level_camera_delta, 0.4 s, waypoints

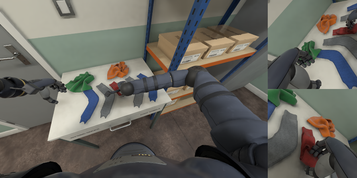R -87 536 388, -3 100 9, -33 -10 94, 34, tips 15 22 124, 21 72 125, 4 71 125, -12 71 121, -28 72 109. L -365 366 244, 0 100 0, -7 0 -100, 50, tips 15 -14 125, 21 -79 126, 3 -79 125, -13 -80 122, -28 -82 109. Base. Head -5 52. Camera 1358, 0 79 62, 100 0 0

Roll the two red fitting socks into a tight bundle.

R501503497497500499487t500506500i500493500m500492500r500493500l500492500 L500500500500500500499t500501500i500500500m500500500r500500500l500500500 B500500500 E500500
